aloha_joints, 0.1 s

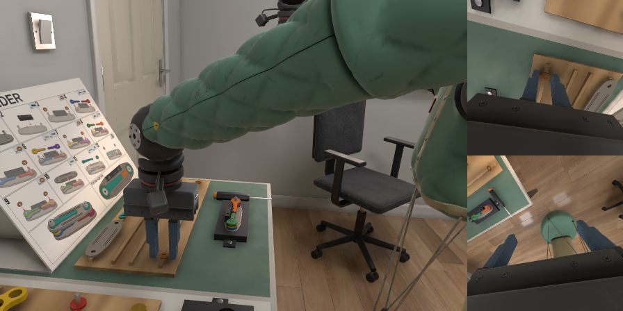R joints 105 22 -79 118 -71 97 -81, 537 84 1114, 0 0 -100, 0 -100 0, 110. L joints -30 110 12 113 99 -65 -47, 626 567 848, 0 0 -100, 97 26 0, 23. Torso joints 565. Base. Camera 359 993 1190, 31 -89 -32, -94 -34 4
[-0.520, 1.923, 0.205, 1.973, 1.730, -1.141, -0.812, 0.21, 1.826, 0.389, -1.385, 2.066, -1.233, 1.700, -1.421, 1.00, 0.565, 0.000, 0.000, 0.000]

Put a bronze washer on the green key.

[-0.517, 1.917, 0.203, 1.974, 1.726, -1.138, -0.813, 0.00, 1.826, 0.389, -1.385, 2.065, -1.233, 1.700, -1.421, 1.00, 0.565, 0.000, 0.000, 0.000]
